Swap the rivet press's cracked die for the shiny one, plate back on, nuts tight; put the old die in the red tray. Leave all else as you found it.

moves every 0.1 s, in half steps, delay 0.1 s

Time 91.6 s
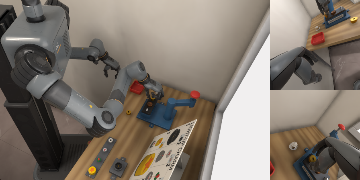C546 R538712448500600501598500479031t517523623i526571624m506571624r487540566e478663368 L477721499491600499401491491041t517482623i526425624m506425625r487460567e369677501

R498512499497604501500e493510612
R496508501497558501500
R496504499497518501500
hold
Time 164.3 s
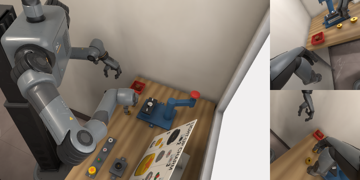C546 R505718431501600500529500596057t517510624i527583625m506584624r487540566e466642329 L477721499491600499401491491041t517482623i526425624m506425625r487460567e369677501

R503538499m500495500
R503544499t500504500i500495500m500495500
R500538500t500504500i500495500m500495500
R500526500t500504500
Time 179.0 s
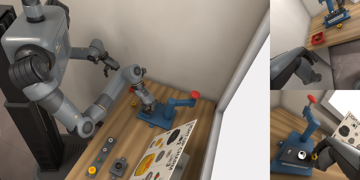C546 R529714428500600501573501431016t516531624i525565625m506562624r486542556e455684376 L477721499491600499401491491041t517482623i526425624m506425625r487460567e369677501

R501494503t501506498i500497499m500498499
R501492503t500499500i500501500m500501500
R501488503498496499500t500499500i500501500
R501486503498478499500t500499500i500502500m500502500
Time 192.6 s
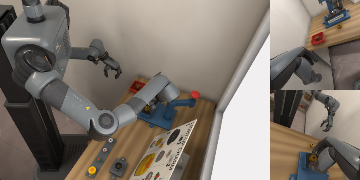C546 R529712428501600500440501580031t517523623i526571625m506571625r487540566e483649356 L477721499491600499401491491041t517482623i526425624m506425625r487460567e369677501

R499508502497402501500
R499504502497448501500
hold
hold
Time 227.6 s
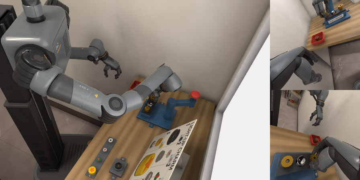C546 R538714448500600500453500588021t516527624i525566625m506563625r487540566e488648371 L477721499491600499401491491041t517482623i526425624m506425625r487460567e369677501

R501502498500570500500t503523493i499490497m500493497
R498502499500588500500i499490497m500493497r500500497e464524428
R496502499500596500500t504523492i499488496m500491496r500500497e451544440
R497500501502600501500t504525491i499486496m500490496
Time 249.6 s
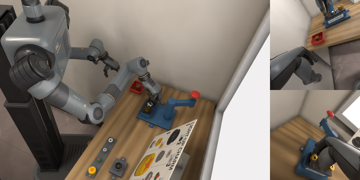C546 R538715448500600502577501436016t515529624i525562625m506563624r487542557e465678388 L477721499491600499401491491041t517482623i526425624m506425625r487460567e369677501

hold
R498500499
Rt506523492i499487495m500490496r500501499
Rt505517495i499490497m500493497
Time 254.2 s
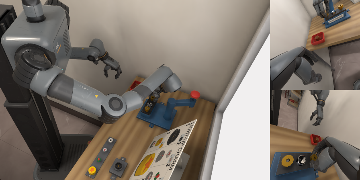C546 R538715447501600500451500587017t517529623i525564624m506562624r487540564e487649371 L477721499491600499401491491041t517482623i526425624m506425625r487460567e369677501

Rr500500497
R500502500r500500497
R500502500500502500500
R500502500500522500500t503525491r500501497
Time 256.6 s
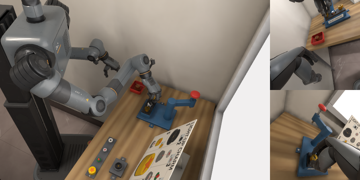C546 R538715448501600500564500423016t516529623i525564625m506562625r487542557e466675396 L477721499491600499401491491041t517482623i526425624m506425625r487460567e369677501

Rt499500500i500500499m500499500r500499500
R499496502t499499500i500501500m500501500r500499501
R499492502t499499500i500501500m500502500
R499488502500480500500t500498499i500501500m500502499e506500477
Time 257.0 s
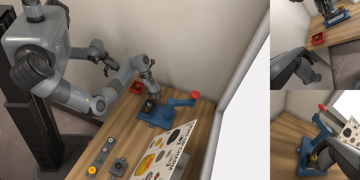C546 R538714448500600500564500423019t516528623i525565625m506563625r487542557e466675396 L477721499491600499401491491041t517482623i526425624m506425625r487460567e369677501

R499486502500452500500t500497500i500502500m500503500e507506445
R498490499500420500500t500495500i500505500m500506499r500499504e503508412
R499496497500396500500t501497501m500506499r500499505e500502390
R499500497500384500500i500503500r500498506
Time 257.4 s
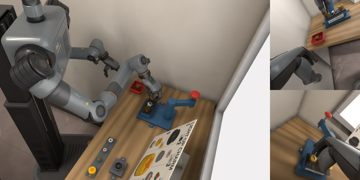C546 R538712448500600500585500448026t516525623i525568625m506567625r487541558e467676386 L477721499491600499401491491041t517482623i526425624m506425625r487460567e369677501

R499502497500380500500m500501500r500499505
R497502497500378500500r500500504e514460395
R499500497500378500500
R501498498500384500500m500499500r500500502
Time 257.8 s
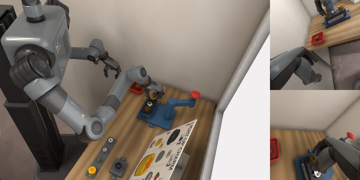C546 R537712448500600499595500533031t517523624i526571625m506571624r487540565e468671362 L477721499491600499401491491041t517482623i526425624m506425625r487460567e369677501

R503498497502394501500r500500501
R503498497502400501500
R505498498502402501500
R505498498499404502500
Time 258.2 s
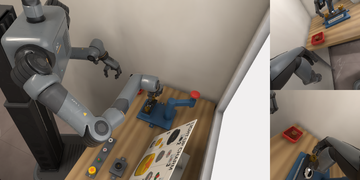C546 R537713447501600499542500591031t517523624i526571625m506571624r487540567e477657353 L477721499491600499401491491041t517482623i526425624m506425625r487460567e369677501

R504502501499400502500
R503508503499394502500
R501508504502414501500
R499502502502456501500
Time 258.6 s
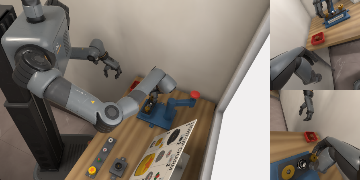C546 R538714447501600499469501595031t517523624i526571625m506571624r487540567e486649365 L477721499491600499401491491041t517482623i526425624m506425625r487460567e369677501

hold
R499498497499500502500
hold
hold
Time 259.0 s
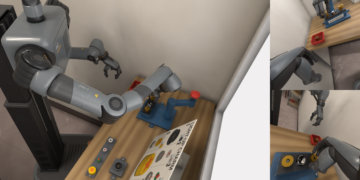C546 R538714447501600501451500587031t517523624i526571625m506571624r487540567e488648371 L477721499491600499401491491041t517482623i526425624m506425625r487460567e369677501

R501502503t500505500i499495500m500495500
R502504501
R501504498t500505500i499494500m500495500
Rt500499500i499494500m500495500
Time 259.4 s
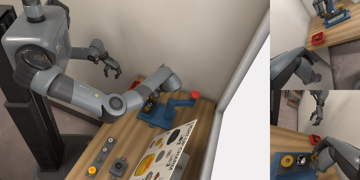C546 R538714448500600500452500587024t517526624i525568625m506567624r487540567e488648371 L477721499491600499401491491041t517482623i526425624m506425625r487460567e369677501

R500502500t500499500i499494500m500495500
R500502500500506500500i500499500m500495500
R500502500500530500500t501507499i500496499m500498499
R501502498500558500500t502518495i499492497m500495497r500500497
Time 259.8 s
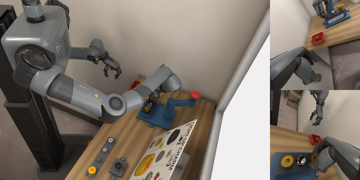C546 R538715448500600500453500588021t517526624i525564625m506562625r487540567e488649371 L477721499491600499401491491041t517482623i526425624m506425625r487460567e369677501

R499502496500580500500t503528491i499487495m500491495
R496502499500592500500t503527490i499485495m500490495r500500497e458532432
R496500501502596501500t504526491i499484495m500488495r500500497e451546447
R496500501502596501500r500500497
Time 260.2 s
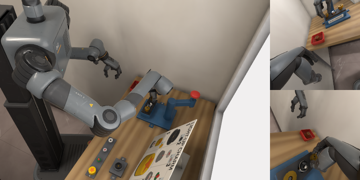C546 R538715447500600499505501600016t516530623i525564625m506562624r487540564e482653358 L477721499491600499401491491041t517482623i526425624m506425625r487460567e369677501

R497500501503598499500r500500497
R497500503501606498500r500500497
R497500503500616500500
R499500504500622500500r500501497
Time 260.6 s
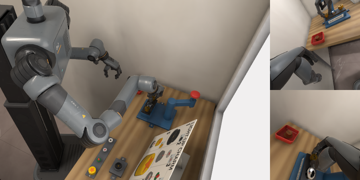C546 R538715447500600500571500571016t515530623i525564625m506562624r487540560e472665355 L477721499491600499401491491041t517482623i526425624m506425625r487460567e369677501

R499500504500622500500
R499500504500622500500
R501500503498622499500t506526490i499484494r500501499e499514616
R501500503498622499500
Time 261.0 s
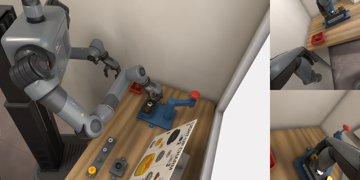C546 R538715447499600501599501489016t515530623i525564625m506562624r487541557e465677373 L477721499491600499401491492041t517482623i526425624m506425625r487460567e369677501

R501500503498614499500e508482622
R501500503498572499500
R499500502497528501500t510527490i499487495r500501500
hold
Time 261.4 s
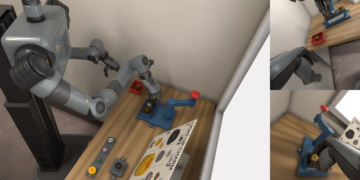C546 R538715448501600501566500425016t513529623i525561624m506564625r487542557e466675395 L477721499491600499401491491041t517482623i526425624m506425625r487460567e369677501

hold
R498498499t506520494i499491497m500489496
R498494499t501507498i500497499m500496498
R498492499t499499500i500501500m500501500
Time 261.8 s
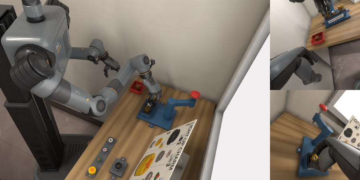C546 R538715448500600500564500424016t515529623i525562624m506564625r486543557e466675396 L477721499491600499401491491041t517482623i526425624m506425625r487460567e369677501

R498488499500494500500i500501500m500501500
R498484499500460500500t500499500i500501500m500501500
R496486499500420500500t500498500i500502500m500502500
R497492497500394500500t500495500i501506500m500505500r500499501e500506386
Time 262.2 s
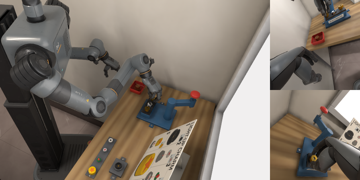C546 R538713448500600500573500432021t515527623i525564625m506566625r486543557e467676392 L477721499491600499401491491041t517482623i526425624m506425625r487460567e369677501

R497498497500384500500t501495500r500499505e504492379
R497502497500380500500t502497500
R498502499500378500500i500502500r500499505
R499506502500378500500r500499505e522446412
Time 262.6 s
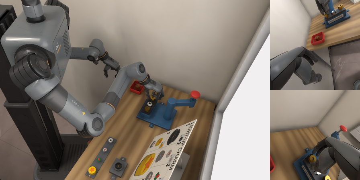C546 R538712448500600500600500496030t515523623i526569625m506570625r487542560e467675368 L477721499491600499401491491041t517482623i526425624m506425625r487460567e369677501

R501508503500388500500i500501500
R504506501503430499500r500499503
R504502499
R500500500502496501500
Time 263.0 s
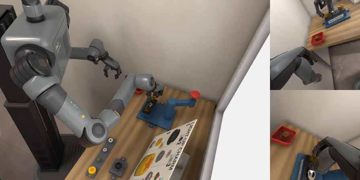C546 R538713448501600499571500571031t516523623i526570625m506571625r487541565e472664355 L477721499491600499401491491041t517482623i526425624m506425625r487460567e369677501

Rr500500501
hold
Rt500502500i500498500m500496499
R501504498t500504500i500495500m500494499
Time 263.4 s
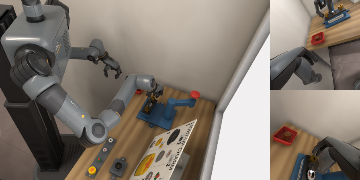C546 R538713448501600500567499574031t516523623i526571625m506571625r487540566e472664355 L477721499491600499401491491041t517482623i526425624m506425625r487460567e369677501

R499508497t500504500
Rt500504500i500495500m500495500
R501504498t500503500i500495500m500496500
R500502500t500503500i500495500m500501500
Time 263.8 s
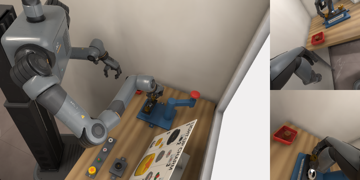C546 R538715448501600500567499574022t517527623i525566625m506565624r487540567e471664354 L477721499491600499401491491041t517482623i526425624m506425625r487460567e369677501

R500502500499508502500t501504499i500498499m500498499
R498502499499546502500t502516495i499493497m500492497r500500498
R500502500499590502500t503523492i499489496m500488495r500500497
R500500500500614500500t503522492i499488496m500488495
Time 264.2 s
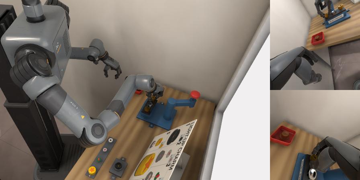C546 R538715448500600500576500564018t517529623i525564624m506565624r487540566e470667356 L477721499491600499401491491041t517482623i526425624m506425625r487460567e369677501

R503500499501612498500t505524491i499487496m500486494r500500497e481544584
R503500497501574498500t510527490i499486495m500484493r500500497
Rt512529489i499485495r500500497
Ri499486495r500500497
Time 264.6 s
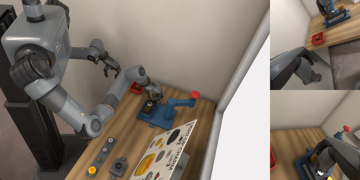C546 R538715448500600501600500499016t509530622i525562624m506563624r487540562e465676370 L477721499491600499401491491041t517482623i526425624m506425625r487460567e369677501

Rt514529488r500500497
hold
Rt514529488m500487494r500501498
R497498501
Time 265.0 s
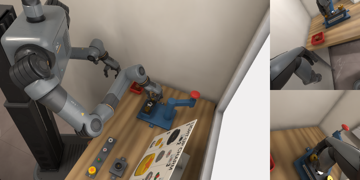C546 R538715448500600501600500497015t510531622i525563624m506562623r487541559e465676371 L477721499491600499401491492041t517482623i526425624m506425625r487460567e369677501

Rt515529488i499484494r500501498
hold
hold
R499498504500524500500t515529488m500488495r500501499
R499498504500550500500
